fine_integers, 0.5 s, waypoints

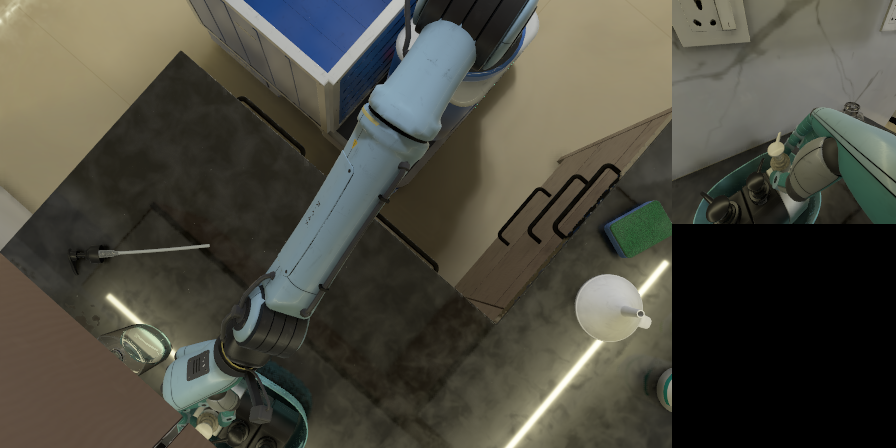R 359 -819 151, 42 -40 -81, -68 -73 1, 14, tips 18 35 148, 18 80 149, 8 54 75, -12 51 66, -26 50 61. Camera 344 -517 1161, -3 4 -100, 75 66 0
35869,-81857,15131,25961,-10216,8322,1357,1815,3547,14766,1798,7969,14866,752,5401,7493,-1188,5135,6615,-2615,4966,6052

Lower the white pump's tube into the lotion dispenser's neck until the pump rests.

35770,-81766,14425,26019,-10218,8096,0,1942,5006,14342,2025,6553,14472,752,5346,7490,-1222,5082,6608,-2549,4921,6086
